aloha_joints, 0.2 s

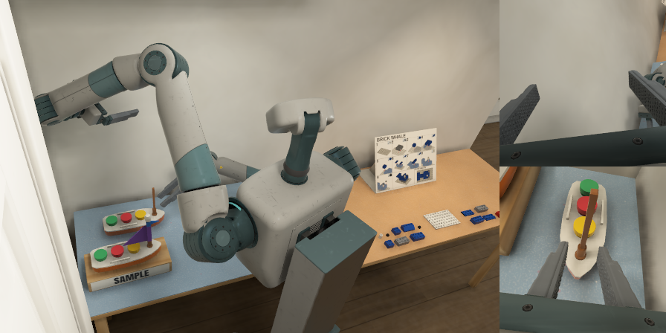R joints 34 18 -42 87 -117 61 -38, 660 25 117, 24 71 -66, 95 -32 0, 42. L joints 135 -13 137 99 101 110 -157, 667 160 640, 30 -91 -27, -90 -18 -41, 128. Torso joints 866. Camera -400 642 1317, 54 -56 -63, -65 -75 11
[2.356, -0.227, 2.382, 1.724, 1.761, 1.920, -2.735, 1.00, 0.593, 0.316, -0.728, 1.510, -2.047, 1.063, -0.656, 0.33, 0.866]

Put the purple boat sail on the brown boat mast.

[2.355, -0.227, 2.382, 1.723, 1.762, 1.920, -2.735, 1.00, 0.590, 0.333, -0.723, 1.534, -2.039, 1.074, -0.648, 0.33, 0.866]
